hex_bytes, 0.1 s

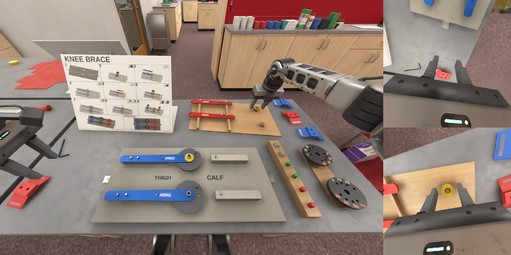R 331 396 516, 1 98 21, 100 -1 -3, 47. L -350 277 141, 0 100 0, 1 0 -100, 40. Base. Head 0 47. Camera 429, 0 73 68, 100 0 0

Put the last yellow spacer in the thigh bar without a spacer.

7FE7FF804800800800EF1800800800800800800A20800800800800800
